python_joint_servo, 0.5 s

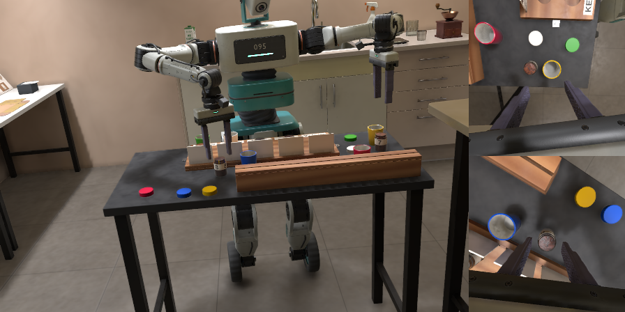R joints 101 40 -109 93 98 -78 34, 499 -212 84, 0 0 -100, 28 -96 0, 63. L joints 117 76 -106 107 99 -98 -54, 401 400 184, 0 0 -100, -100 -9 0, 74. Torso joints 356. Base. Camera 1979 -219 642, -93 4 -36, 8 99 -10
right.servo_j([1.768, 0.698, -1.907, 1.616, 1.716, -1.356, 0.598])
right.gripper.move(0.063)
left.servo_j([2.042, 1.320, -1.851, 1.874, 1.730, -1.709, -0.934])
left.gripper.move(0.074)
torso.move(0.356)
base.move(0.000, 0.000, 0.000)

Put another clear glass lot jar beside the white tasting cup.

right.servo_j([1.689, 0.691, -1.925, 1.604, 1.656, -1.287, 0.606])
